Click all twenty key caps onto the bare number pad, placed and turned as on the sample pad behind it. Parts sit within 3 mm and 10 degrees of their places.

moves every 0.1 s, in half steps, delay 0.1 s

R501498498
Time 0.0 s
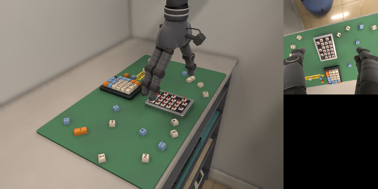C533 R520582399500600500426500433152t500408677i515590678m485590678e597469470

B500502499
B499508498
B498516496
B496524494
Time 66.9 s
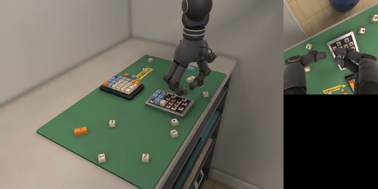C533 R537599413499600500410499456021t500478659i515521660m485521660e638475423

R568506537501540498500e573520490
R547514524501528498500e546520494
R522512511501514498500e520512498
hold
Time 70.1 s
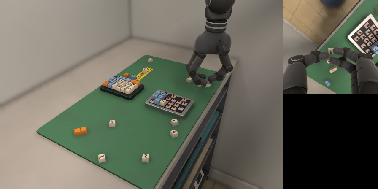C533 R553597422500600500401500488004t500484658i515515661m485507658e655476420

hold
hold
hold
R473496487500482500500
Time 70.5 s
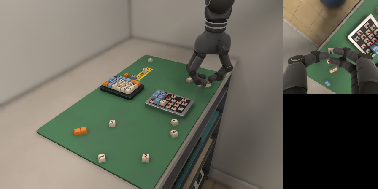C533 R553598423500600500401500488004t500484658i515515661m485507658e655476420

R444496477500464500500
R422498468502452501500e422490512
R409498462502442501500t500504498i500492495e408488512
R406496460500440500500e408488510
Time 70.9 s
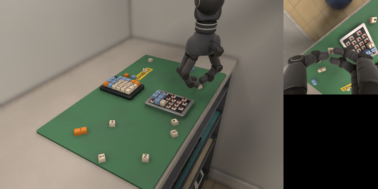C533 R542597419500600500407500464004t500484658i515515661m485507658e643475422

R408498461500440500500
R419502465500446500500
R432506469499456502500
R456506479499472502500
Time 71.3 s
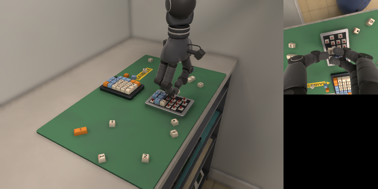C533 R523598411501600500431501427004t500484659i515515661m485507658e622472423

R475504487501484503500
R487500494501492503500
R497498497500498500500e500496500
hold
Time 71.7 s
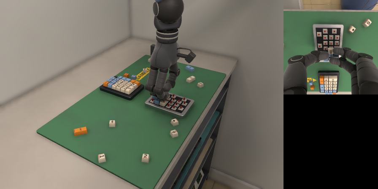C533 R516599408500600500443500418004t500484659i515515661m485507658e615473423

hold
R499502497
R499506497
R499508496
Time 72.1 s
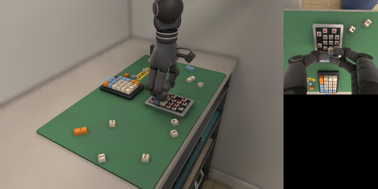C533 R516600408500600500443500418004t500484659i515515661m485507658e614473423

R501508496
R501506498
R499504497t500503499i500494497
Rt500501500i500498499
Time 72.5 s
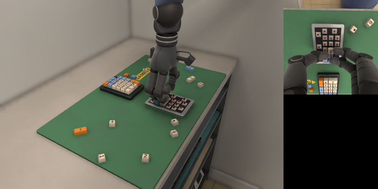C533 R516602408500600500443500418004t500484659i515515661m485507658e614474423

Rt500499500i500501500m500501500
Rt500498500i500503500m500502500
Rt500496499i500504500m500504500
Ri500504500m500509501
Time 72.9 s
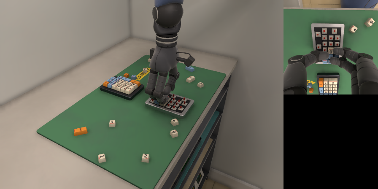C533 R516602408500600500443500418006t500483659i515515661m485508658e614474423

hold
Rt500499500i500501499m500507501
hold
Rm500502501
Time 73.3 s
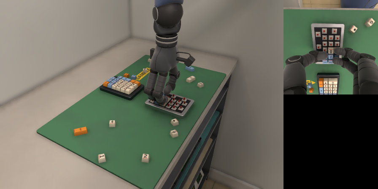C533 R516602408500600500443500418015t500480658i515519661m485516659e614474423

R499496497t500498500i500502500m500503501
R499490497
R501484498
R501486498
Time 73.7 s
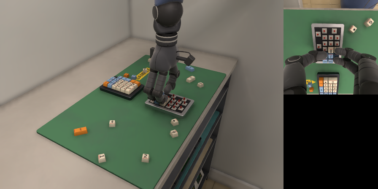C533 R516601408500600500443500418019t500478658i515520660m485520660e614474423

hold
hold
R499498497
R498498493
R496500480494500504500
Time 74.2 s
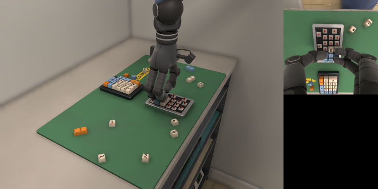C533 R516600408500600500443500418020t500478658i515520660m485520660e615473423

R492502466489500509500
R495508475
R497512489
R497514495
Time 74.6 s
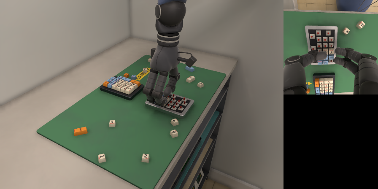C533 R515602403496600495443494418020t500478658i515521660m485520660e617477424

R497514495t500500501
R499514496
Rt500500503
R497510495497500501500t500499504
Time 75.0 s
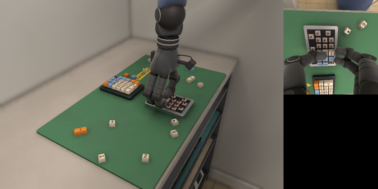C533 R515603403496600496443494418020t500479656i515521660m485520660e617477424

hold
R498506493t500498505
R498490493503498499500t500498505
R501474496506500496500t500498505e491474495
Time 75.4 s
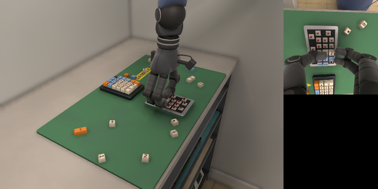C533 R515603403496600495443494418019t500479657i515521660m485520660e617477424

R520472517506506496500
R544480540506512496500t500501499
R565490557503518497500t500501498
R576496569501522498500t500501497e580502499
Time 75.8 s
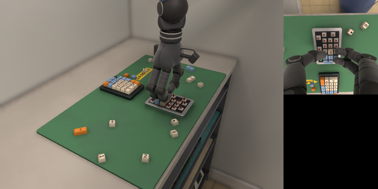C533 R522599409500600500438500421021t500477661i515521660m485520660e624473423

R579498574500524500500e583504496
R576498576500524500500e580510495
R575498571501524498500e574510493
R576498569503522499500e568510491
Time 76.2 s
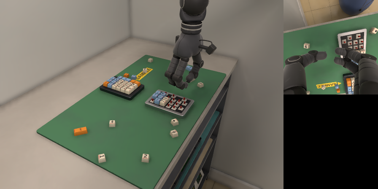C533 R537599424499600499426499432020t500478658i515521660m485520660e638473422

R560506555503518499500e551514494
R540512538501512498500e530516497
R520510517501506498500e513514500
Re506506500
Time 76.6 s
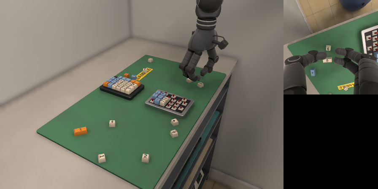C533 R550600437500600499418500443020t500478658i515521660m485520660e650476421

hold
hold
R499518497
R498536499t500502499i500498499m500498499
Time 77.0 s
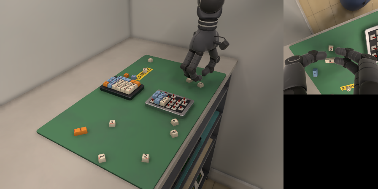C533 R551601438500600500417500444020t500478658i515521660m485520660e651476421

R498532499t500502500i500498500m500498500
R499516497i500498499m500498499
R499504496t500503499i500497499m500497499
Rt500501500i500499500m500499500
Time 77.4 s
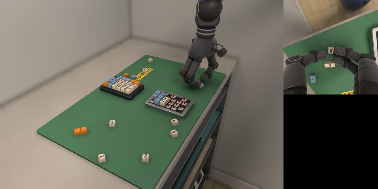C533 R551608438501600500417500444017t500480658i515519660m485519660e649480422

Ri500500501m500500501
Rt500503501i500496501m500496501
Rt500504500
Ri500495500m500495500
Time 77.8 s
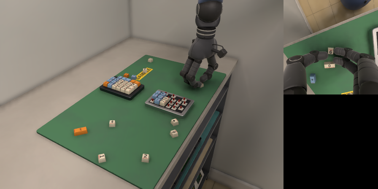C533 R551608438500600500417500444012t500482658i515516660m485516660e649480422

Rt500504500i500495500m500495500
Rt500499501i500499500m500495500
Rt500499500i500500499m500495500
Rt500501499i500498498m500500499
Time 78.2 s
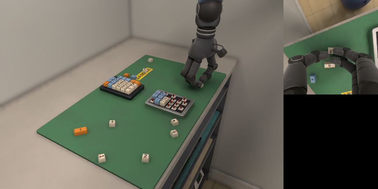C533 R551608438500600500417500444006t500484659i515514661m485510660e649480422

Rt500504498i500496498m500499499
Rt500506497i500495498m500498498
hold
R499492497i500494497
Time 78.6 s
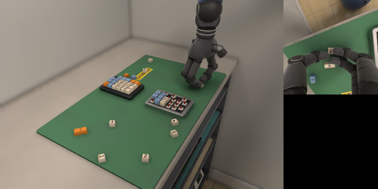C533 R551608438500600500417500444005t500484659i515515661m485508659e649480422

R499484497i500493497
R501466498e508484496
R501442496e511470493
R499444496e508476494
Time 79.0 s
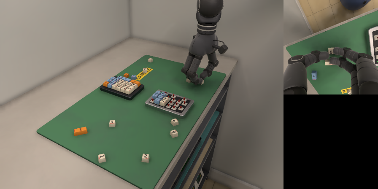C533 R551603438500600500417500444004t500484659i515515661m485507658e650478421

R499472497e501492498
hold
hold
R499498497
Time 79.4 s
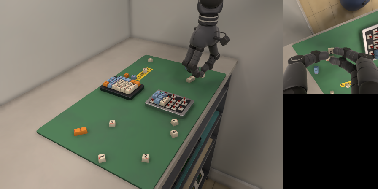C533 R551597438500600500417500444004t500484659i515515661m485507658e651474420

hold
R496496492500498500500
R475496479500492500500
R452496461500486500500
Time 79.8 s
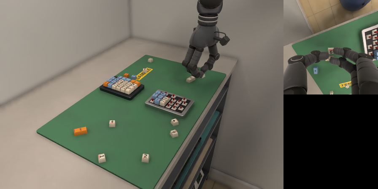C533 R550597437500600500418500443004t500484659i515515661m485507658e651474420

R433496446502480501500e440498510
R422496436502474501500e432492509
R418496431500472500500e423494508
R418498431499474502500e422498506
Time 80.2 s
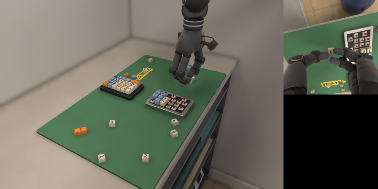C533 R535597425500600501429501430004t500484659i515515661m485507658e638473422

R427504440499478502500e429502504
R440508451498480499500
R461506466498486499500t500504498i500492496
R478504478499492502500
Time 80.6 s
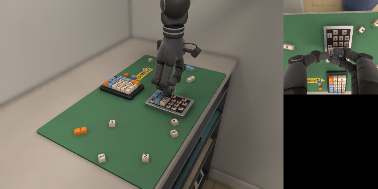C533 R520599413501600500442500418004t500484659i515515661m485507658e619472423

R491500489
hold
R499496497
hold
hold
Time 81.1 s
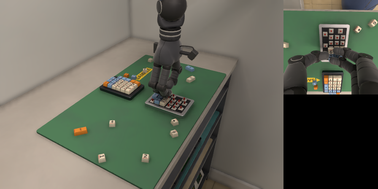C533 R518599412500600500443500418004t500484659i515515661m485507658e618473423

R499502497
R499508497
R501510498
R501508498
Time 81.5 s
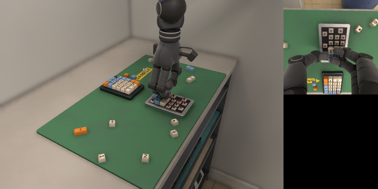C533 R518601412500600500443500418004t500484659i515515661m485507658e618474423

R499506497
Rt500503499i500493497
R499500497t500501500i500498499
Rt500499500i500501500m500501500
